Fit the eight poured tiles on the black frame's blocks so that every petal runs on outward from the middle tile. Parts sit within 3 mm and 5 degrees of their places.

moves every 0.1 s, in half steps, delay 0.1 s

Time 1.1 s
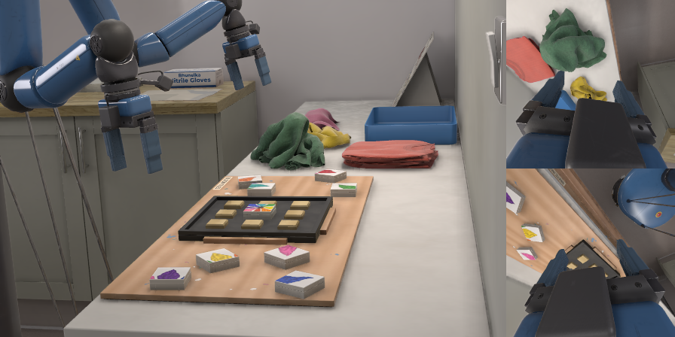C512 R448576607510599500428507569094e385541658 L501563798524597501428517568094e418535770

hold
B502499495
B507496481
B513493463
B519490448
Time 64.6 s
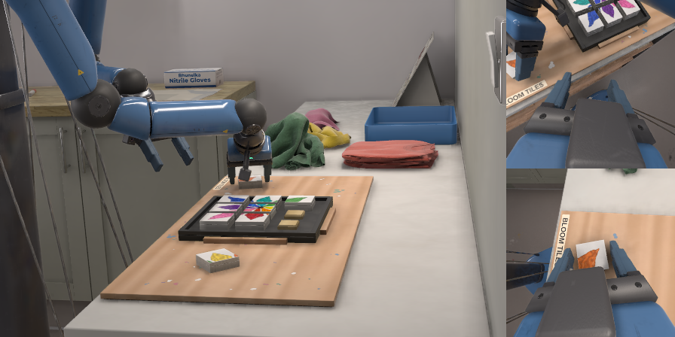C512 R497607712496573568600500506070e424550648 L457591686544572446423500437070e389541785

hold
R499498498498498501474
hold
R500500500500500500500
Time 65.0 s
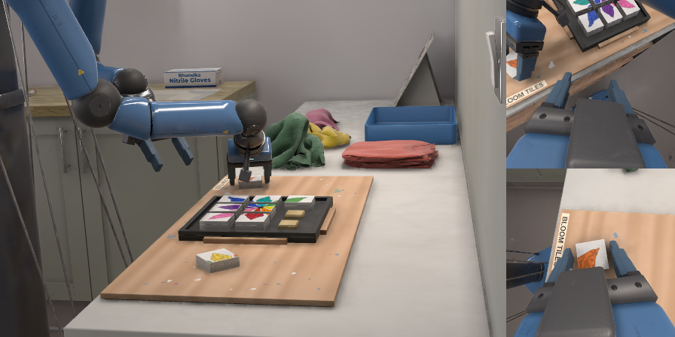C512 R497607712495573568600500507061e425550648 L457591686544572446423500437070e389541785

hold
hold
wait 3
R500492500
R500482500
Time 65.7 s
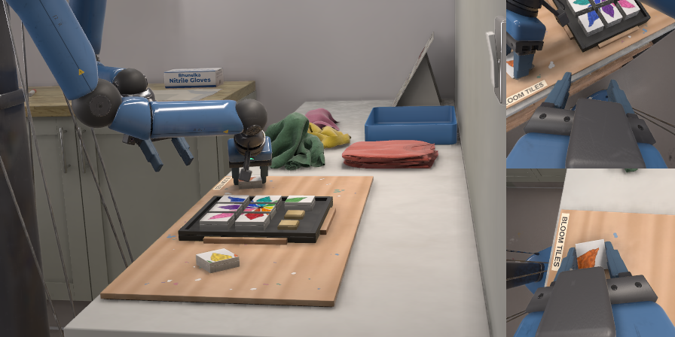C512 R497607712496573568600500506053e424550648 L457591686544572446423500437070e389541785

R500466500
R500458500500502500500
R504462492500510500500
R506470481500518500500
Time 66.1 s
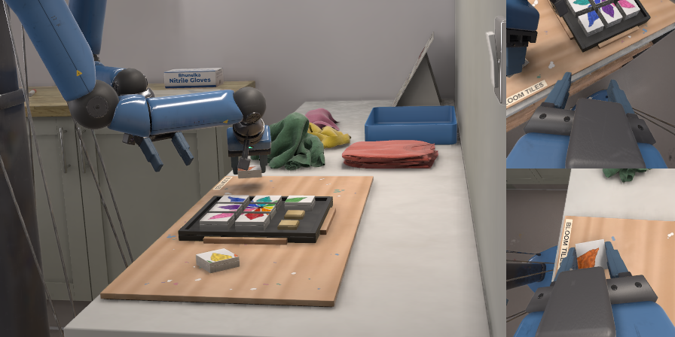C512 R497599711498574568600500503053e422550647 L457591686544572446423500437070e389541785

R509476465502526499500
R515482451502532499500
R515488438500536500500
R517492431500536500500
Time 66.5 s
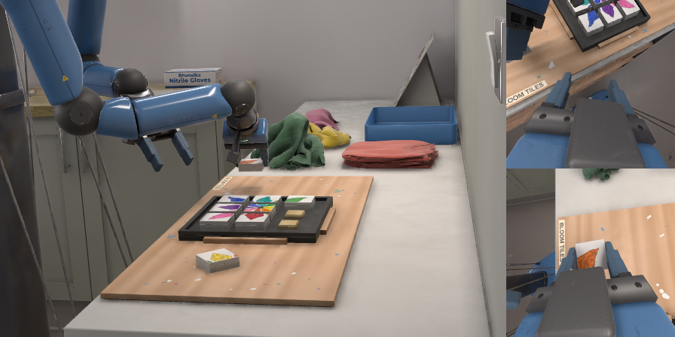C512 R500595701514573567598500479053e414553643 L457591686544572446423500437070e389541785

R517496431500536500500
R517500431500536500500
R517502431500536500500
R518502429500536500500
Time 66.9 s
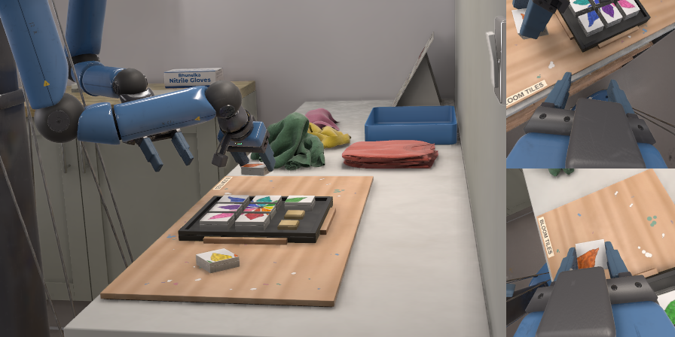C512 R504595685532573561588500453053e406555639 L457591686544572446423500437070e389541785

R516502429500536500500
R516502429500536500500
R516502427498536501500
R516502427498536501500
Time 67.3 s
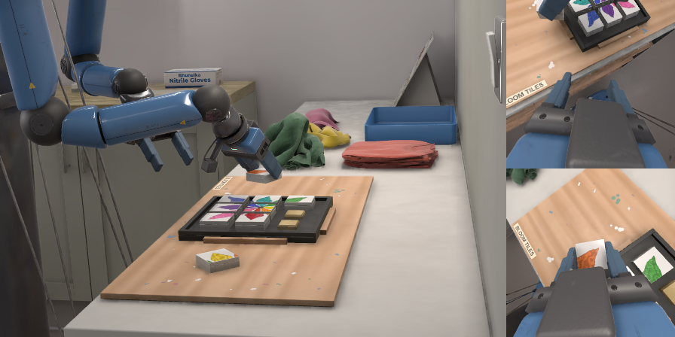C512 R507595669547573549572501431053e400556637 L457591686544572446423500437070e389541785

R516502429500536500500
R514502428499536498500
R513502426499536498500
R514502428500536500500
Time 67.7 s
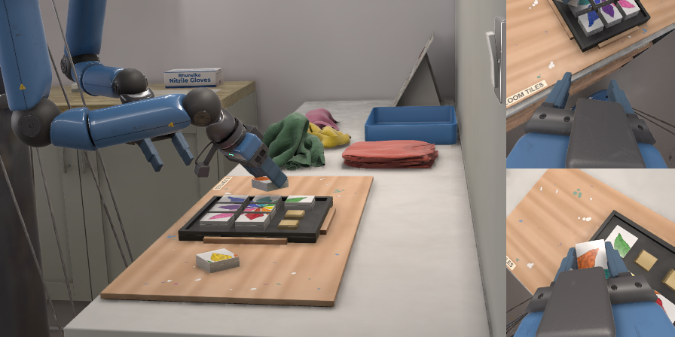C512 R511596653559573535551500414053e396556637 L457591686544572446423500437070e389541785

R514502428498536501500
R513502426498536501500
R513502426500536500500
R513504426500536500500
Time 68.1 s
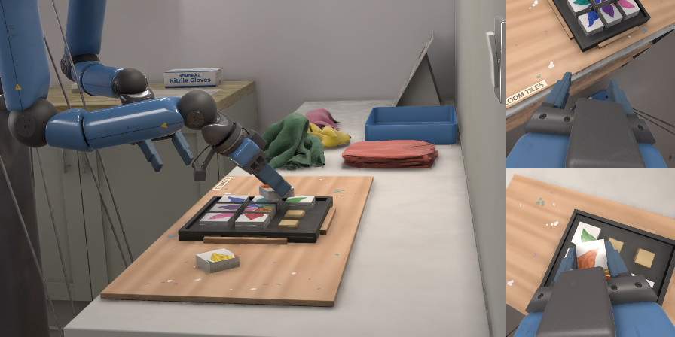C512 R514596637566573517525500403053e396556637 L457591686544572446423500437070e389541785

R513504426500536500500
R511504427500538500500
R510502429498536501500
R510502435498534501500
